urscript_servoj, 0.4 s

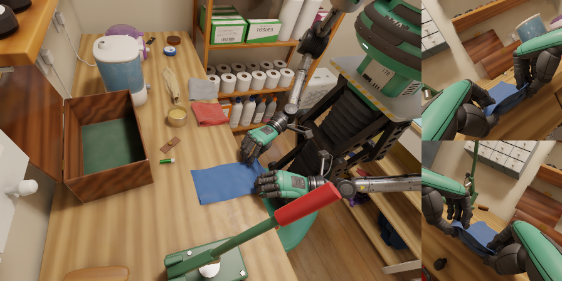R joints -7 23 -52 96 -73 -26 100, 355 32 19, 47 34 -81, 80 22 56, 0, tips 15 39 125, 22 52 126, 4 49 126, -13 47 121, -27 49 110. L joints -29 21 -16 103 -44 5 63, 352 119 19, 48 -34 -81, -80 22 -56, 0, tips 17 -42 122, 21 -57 125, 4 -59 124, -12 -55 122, -28 -56 109. Torso joints 440. Base. Camera 650 362 614, -24 -58 -78, -96 27 10
servoj([-0.1142, 0.3951, -0.9114, 1.6685, -1.2774, -0.4585, 1.7482]) # right
rq_move(255) # right
set_thumb([0.015, 0.039, 0.125]) # right
set_index([0.022, 0.052, 0.126]) # right
set_middle([0.004, 0.049, 0.126]) # right
set_ring([-0.013, 0.047, 0.121]) # right
set_little([-0.027, 0.049, 0.110]) # right
servoj([-0.5016, 0.3731, -0.2762, 1.7902, -0.7606, 0.0897, 1.1025]) # left
rq_move(254) # left
set_thumb([0.017, -0.042, 0.122]) # left
set_index([0.021, -0.057, 0.125]) # left
set_middle([0.004, -0.059, 0.124]) # left
set_ring([-0.012, -0.055, 0.122]) # left
set_little([-0.028, -0.056, 0.109]) # left
set_torso([0.440])
set_base([0.000, 0.000, 0.0000])

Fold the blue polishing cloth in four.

servoj([-0.0571, 0.4914, -0.9389, 1.8583, -0.8055, -0.5647, 1.4020]) # right
set_thumb([0.018, 0.071, 0.110]) # right
set_index([0.019, 0.032, 0.117]) # right
set_middle([0.005, 0.039, 0.121]) # right
set_ring([-0.013, 0.047, 0.122]) # right
set_little([-0.027, 0.050, 0.110]) # right
servoj([-0.4055, 0.6672, -0.4619, 1.9700, -0.5896, -0.2016, 1.2225]) # left
rq_move(255) # left
set_thumb([0.017, -0.049, 0.119]) # left
set_index([0.021, -0.051, 0.123]) # left
set_middle([0.004, -0.058, 0.124]) # left
set_base([0.000, 0.000, 0.0001])
